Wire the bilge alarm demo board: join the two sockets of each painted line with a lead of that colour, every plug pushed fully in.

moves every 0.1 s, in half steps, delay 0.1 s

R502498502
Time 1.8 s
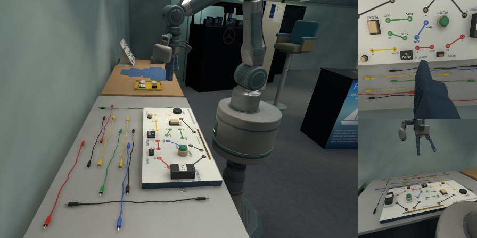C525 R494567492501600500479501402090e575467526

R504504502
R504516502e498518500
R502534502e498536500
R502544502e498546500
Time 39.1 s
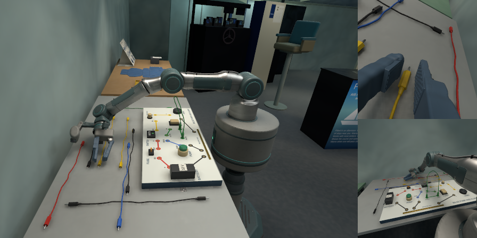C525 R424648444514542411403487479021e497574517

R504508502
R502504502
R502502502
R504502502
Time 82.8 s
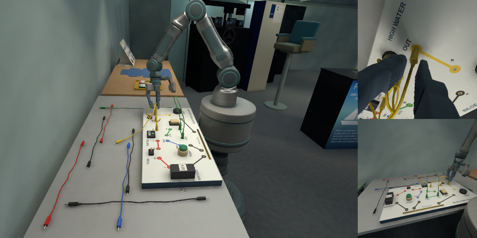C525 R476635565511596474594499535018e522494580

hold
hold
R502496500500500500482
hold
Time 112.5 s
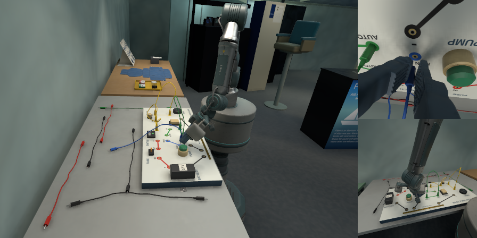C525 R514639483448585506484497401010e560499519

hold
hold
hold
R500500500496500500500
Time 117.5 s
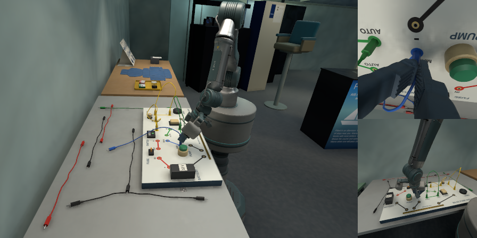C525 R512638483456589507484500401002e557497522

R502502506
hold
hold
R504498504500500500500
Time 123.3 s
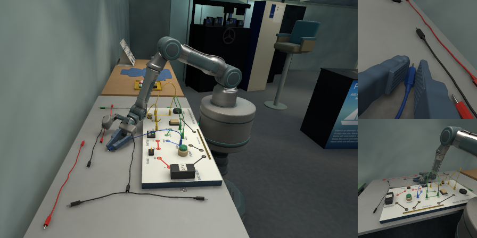C525 R427651475459537417409489539013e491540544

hold
R506502500500500500496
hold
hold
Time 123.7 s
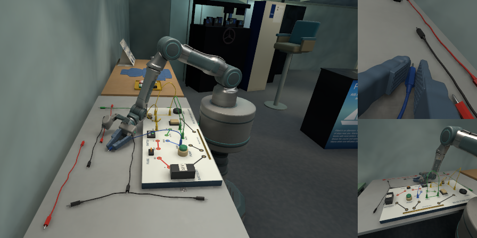C525 R427651475459538417409489540012e491540544

hold
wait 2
R508470502498496498500
R514436502496492494500
R526402502496480484500
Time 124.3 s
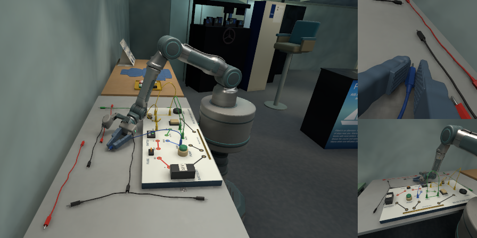C525 R428647475461537416408490538012e492539544

R540388504500468472500
R556392509510462466500
R570406511522462466500
R582428515534464468500
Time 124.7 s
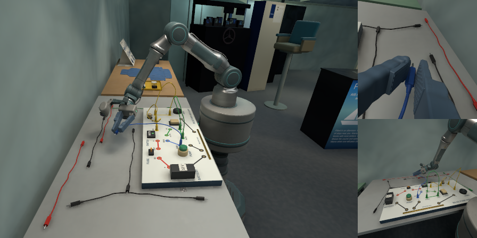C525 R437626476488545412402509518012e499522551

R588446519544468471500
R590466521552474477500
R590480521556478483500
R586490523560482491500
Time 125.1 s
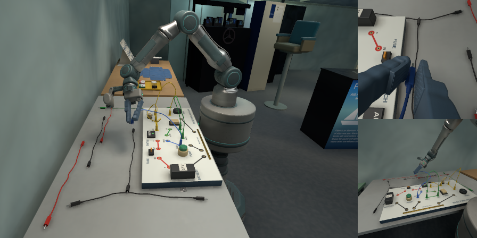C525 R455616479516571431403525503012e510509552

R582496525562486497500
R582502525562488503500
R582506523562488509500
R580512523560488515500
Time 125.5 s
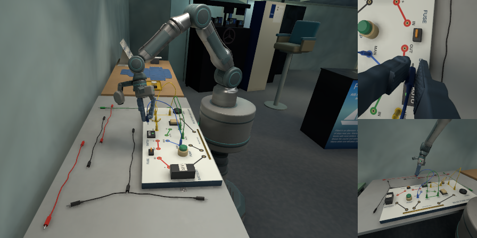C525 R472616484522593469403525505012e522501546

R578516523558488521500
R574528523556488527500
R568544523554486529500
R554564519548484527500
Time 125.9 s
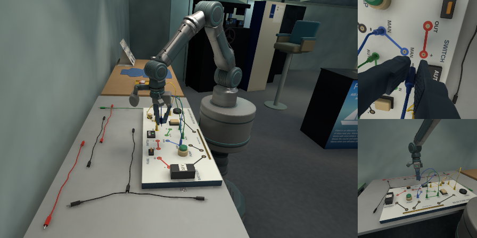C525 R488622489507599511400507503012e535497536

R538576514540484520500
R522570508526490508500
R512556504512498500500
R504532504504500498500
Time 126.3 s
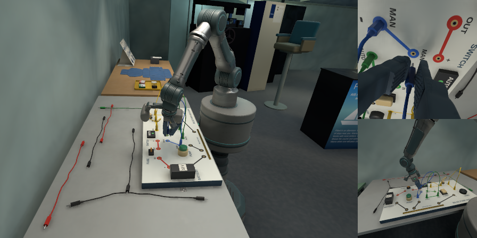C525 R494637491494593536400496494012e537505522

R504514504
hold
hold
hold
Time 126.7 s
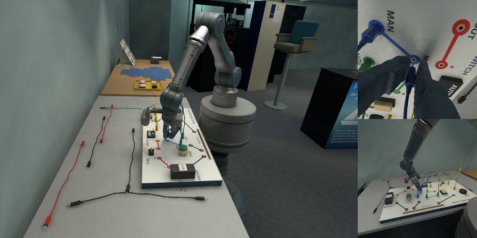C525 R495640491495593537400497494012e536508519

hold
hold
R502498500
R502500500
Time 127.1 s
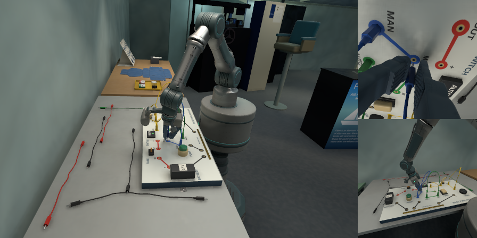C525 R495640491495593537400497494012e536508519

R502502500
R500504502
R502504502
R502504502
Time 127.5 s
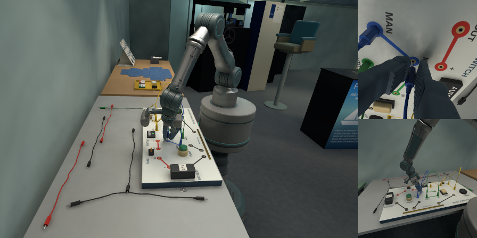C525 R494641491495593537400497494012e535509518

R502502500
R502502500
R502502502
hold
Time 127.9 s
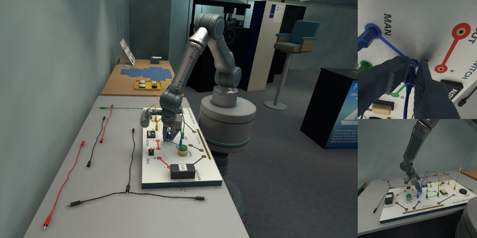C525 R494642491495593537400497494012e535510518

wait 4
R502498502
hold
hold
R502504502
R502510502
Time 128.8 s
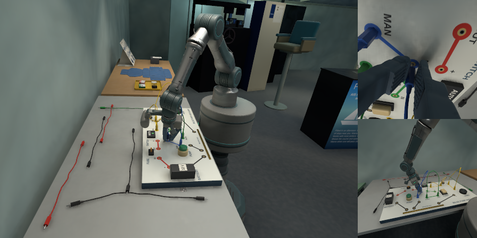C525 R494643491495593537400497494012e535510518

hold
R502502502500500500510
R502500502500500500506
hold
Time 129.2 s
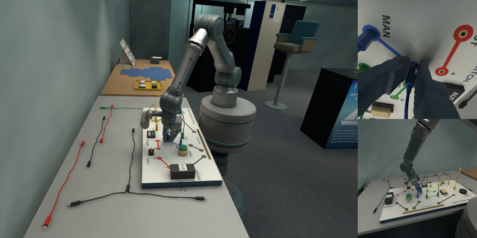C525 R494644491495593537400497494012e534511517

hold
R502494504498500500500
R500476508494500498500
R500460514490500496500
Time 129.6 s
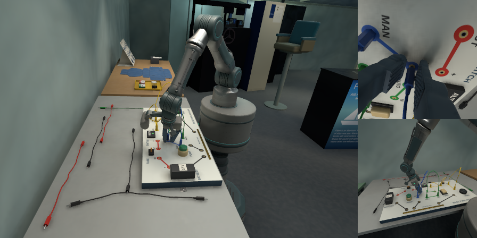C525 R494644491495593537400497494018e534511517

R500456516488500496500
R502462514488500496500
R506478506490500496500
R510494502
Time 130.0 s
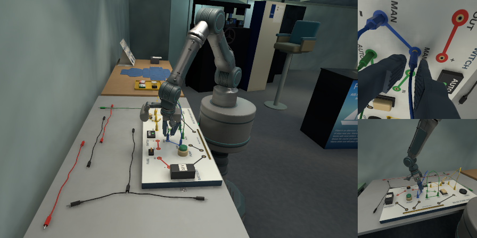C525 R494636494498596529400500494018e536503525

hold
R504500500498500500500
R502498502
R502496504500500500482
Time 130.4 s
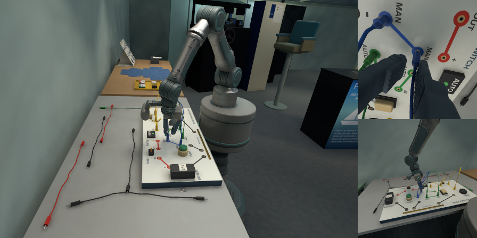C525 R495636494499596527400501494018e536502526

hold
hold
hold
R504502502
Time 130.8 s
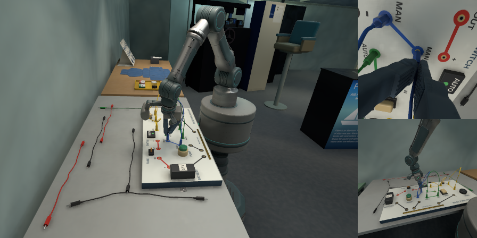C525 R495636494499596527400501494002e536502526

R504508502
R504514502
R504518502
R504518502
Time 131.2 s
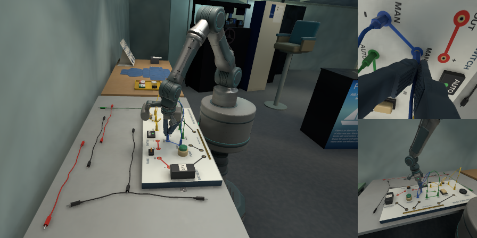C525 R495637494499596526400500494002e536503526

R504520504
R504520504
R504520504
R504520504
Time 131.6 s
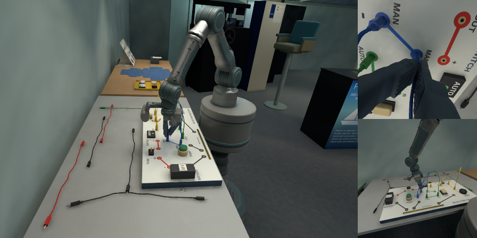C525 R495638494498596526400500494002e535504525

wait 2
R506512504
R506506502500500498518
R506504502
hold
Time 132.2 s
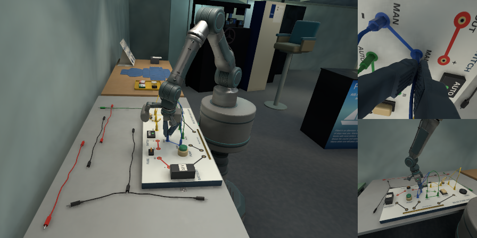C525 R495638494499596527400500494003e535504525

R504504504500500500500
R502500502
R498476490496500500500
R492444472492500500500
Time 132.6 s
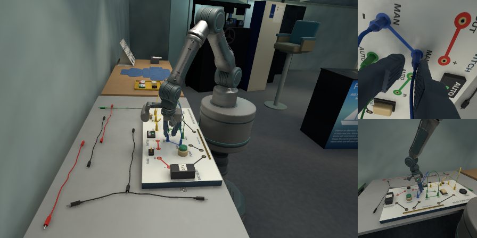C525 R495638494499596527400501494020e536504525

R489412456484500500500
R489396446478500500535
R487390440474500498500
R487390440474498498500
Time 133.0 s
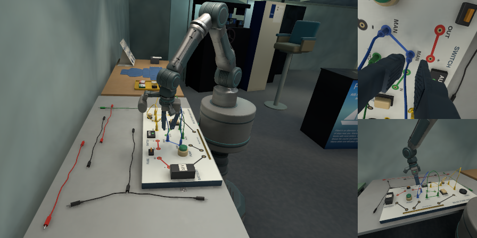C525 R493622485499599516400500494020e540497531

R483394446478492502500
R479402458484484506500
R472430484492472508500
R466462510502464508500
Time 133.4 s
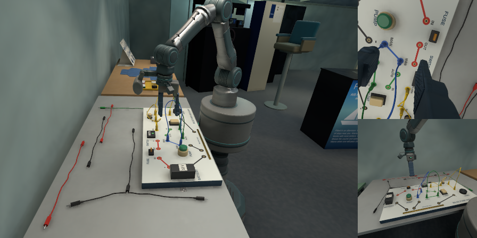C525 R488600473498600500401498488055e545492538

R464488532512456506500
R463504544518448502500
R467514548520446500500
R469518550522444498472
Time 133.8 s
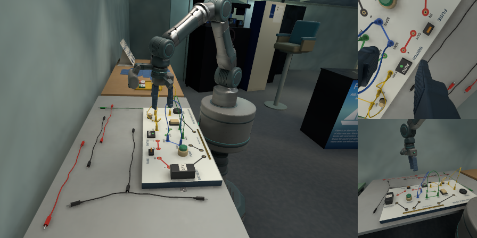C525 R480596478494600505410496456055e543492539

R473520548524444496500
R473518546524444494500
R475518544524444492500
R475516544524446490500
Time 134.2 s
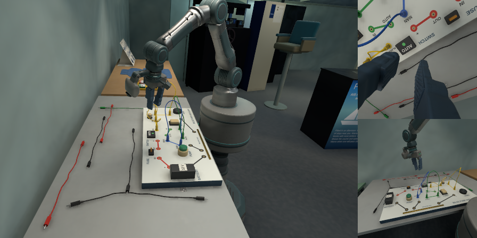C525 R474601488492598518436509424027e539495537

R476516542524446488500
R478514542524446486500
R478512542524446484500
R478510542524448482500
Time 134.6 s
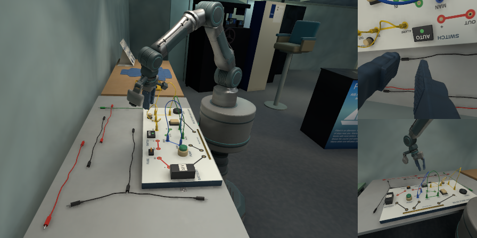C525 R468605497491594532473528408027e534498535

R476504542524448480500
R476498542524448480500
R478492540524448480500
R478490540524448478500
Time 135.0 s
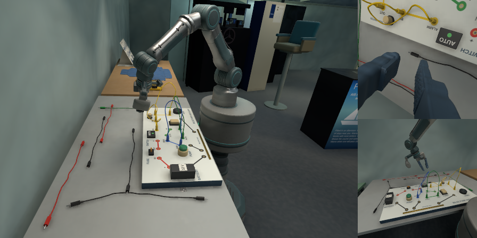C525 R462606505490589544515545412027e530501534

R478492540524450476500
R478494538526452474500
R480502536526454472500
R482514532526456470500
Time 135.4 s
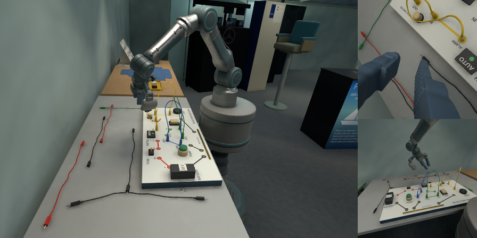C525 R457605514487582555554553434027e528503533

R486524532528458468500
R488534528528458466500
R488544524530460464500
R488552522530462462500
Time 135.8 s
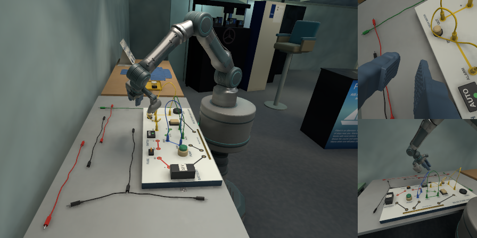C525 R453610520486574566583545467027e523510529

R492562520528464460500
R494568518528466460500
R494572518528466460500
R494572514528468458500
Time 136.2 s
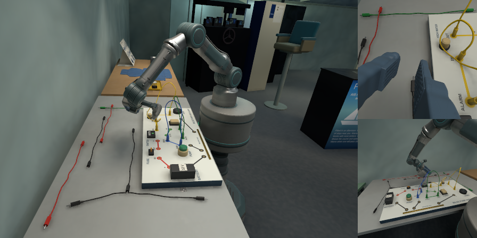C525 R451624524487562577598522499027e515523522

R494570514526470460500
R496566514524474466500
R496556512516484478500
R500544508508494488500
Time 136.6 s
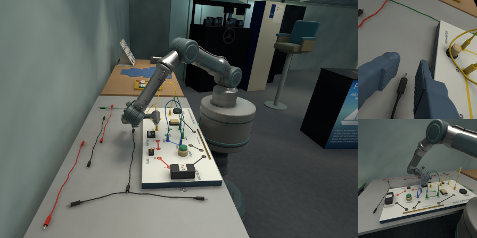C525 R449639527486550586597490522027e509539516

R500524504
hold
hold
hold
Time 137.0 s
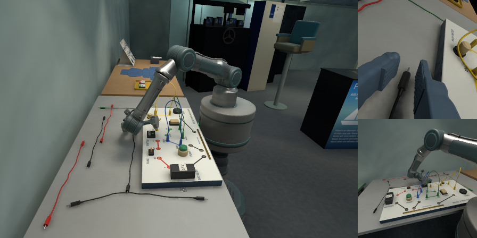C525 R449646528486547587596484524027e507545515

R502502500498500500494
R500510498
R500512500
R502512500
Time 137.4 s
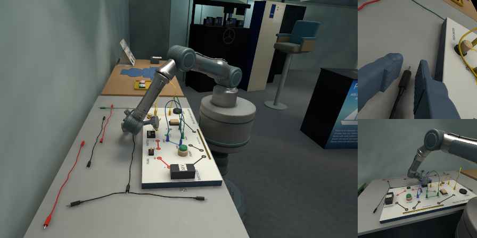C525 R448647528486548587596484524021e507546514

R502508502
R502506502
R502504502
R502502500
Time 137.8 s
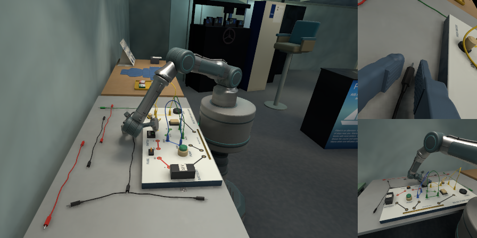C525 R448650527486548587596484524021e506548514

R502502500
R502502502500500500492
R502502502
R502504502500500500488
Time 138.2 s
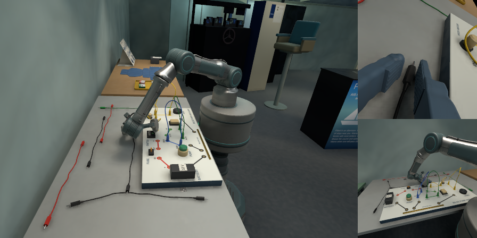C525 R448650527486548587596484524021e506549514

hold
hold
hold
R500468504498502502497
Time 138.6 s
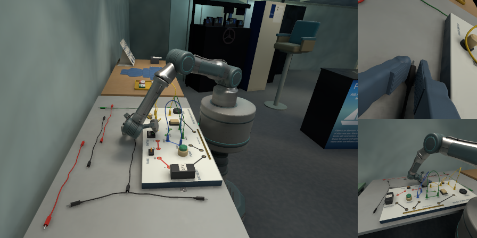C525 R448651527486548587596484524012e506549514

R496432510496506506497
R488400516492512510497
R484392524488518514505
R472392536484522518500
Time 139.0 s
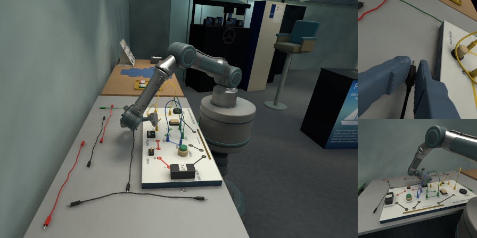C525 R447639529488550586597489520012e507540517

R459402548484524520500
R445420561484526522500
R435440571484528522500
R425462579482528524500
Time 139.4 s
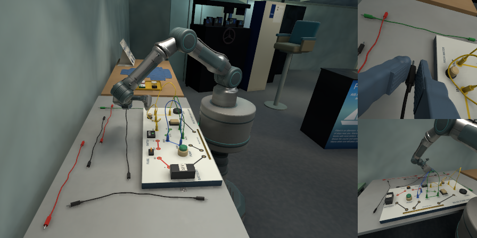C525 R438619538495559581600504503012e507526530

R421482583480528524500
R421494585480528526500
R435500579480528526500
R492502542480528528500
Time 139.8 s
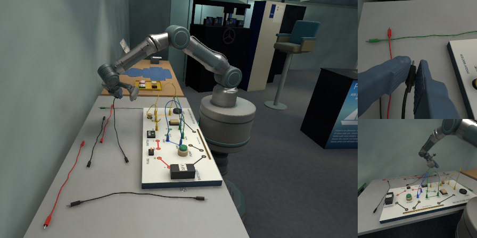C525 R421614556501570572596520479012e499526543

R552500495480528528500
R593494453480530528500
R603494435476532526500
R601494429476532526500
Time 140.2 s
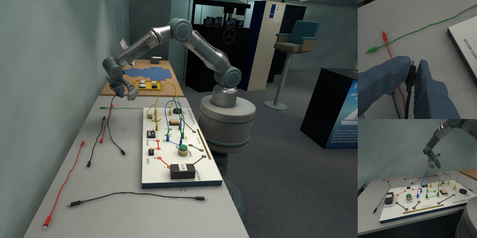C525 R427615557500579561583534456012e505516548

R599492431476532524500
R599486429476532524500
R599478429476532524500
R599468431476532524500
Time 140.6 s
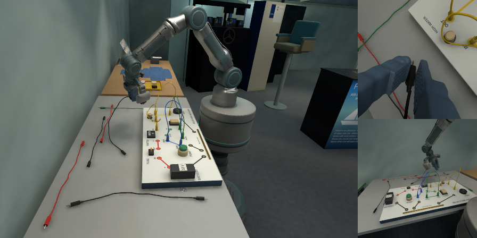C525 R448614542496588547562539432012e520501548

R595460433476530524500
R593450435478528522500
R591444435480528522500
R587440437480528522500
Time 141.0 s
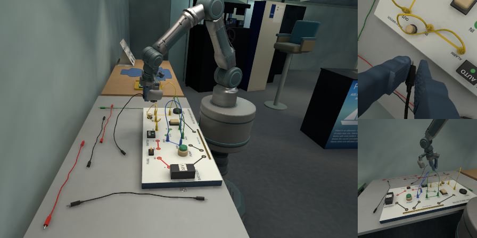C525 R468606527487593534538536415012e539489550

R587440439480526520500
R589442439480526520500
R591446435480526520500
R593454433482526520500
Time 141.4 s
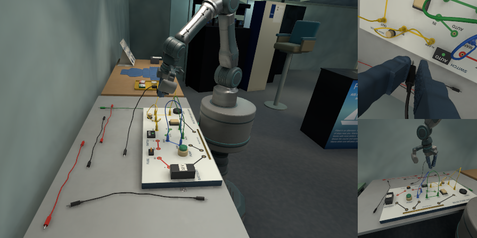C525 R486594514477594524514528405012e557482556

R595466433482526520500
R597484431482526520500
R597502433482524520500
R591530435482522518500
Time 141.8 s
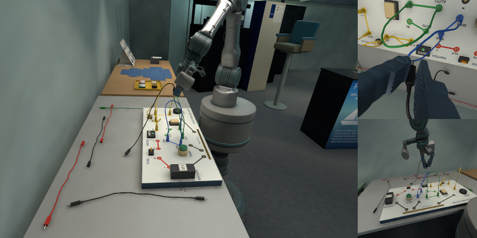C525 R505587499466592518491515402012e568479559

R581558443484520516500
R563582455488518514500
R546600469490514512500
R528612480492508508500
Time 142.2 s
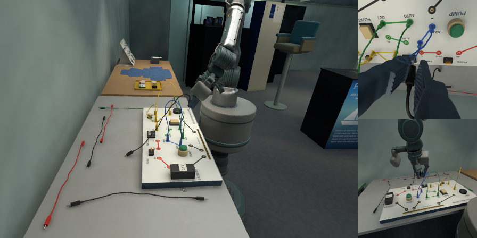C525 R521598487456589514474502403012e570481550

R516616490494504504500
R508612496
R506604498
R504592500
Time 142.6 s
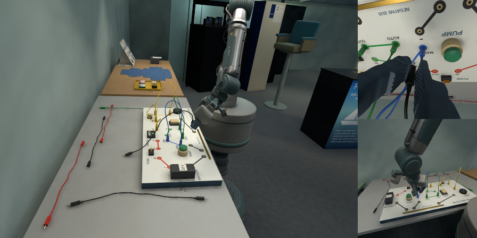C525 R525623484453587513470498405012e568489531

R502574500
R502544500
R502518502
hold
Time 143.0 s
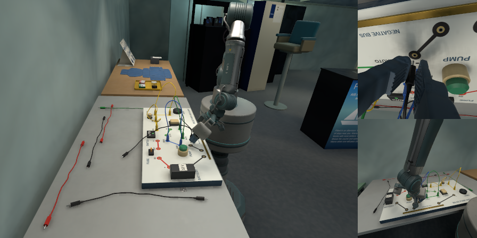C525 R526639484453588512470498405012e566497519

hold
hold
hold
hold
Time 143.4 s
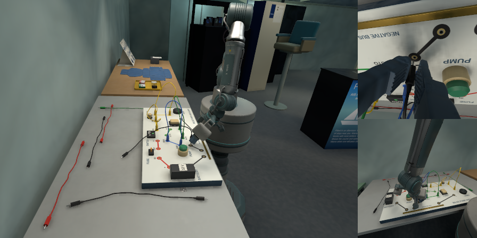C525 R526640484454588512470497405012e565498518

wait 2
R500504500
R500508500
R500506500
R502504500
